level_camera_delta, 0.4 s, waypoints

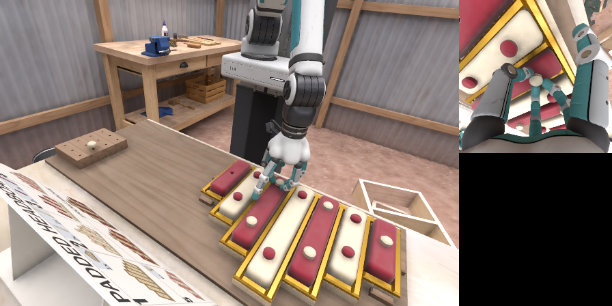R 172 396 492, 0 100 0, 84 0 -54, 21, tips 0 -19 146, 89 -29 145, 12 15 146, -10 14 145, -89 -29 145. Base. Camera 474, 5 54 84, 100 -9 0

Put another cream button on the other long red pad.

R500500500500500500505t500497500i501500500m501501500r499501500l499500500 B500500500
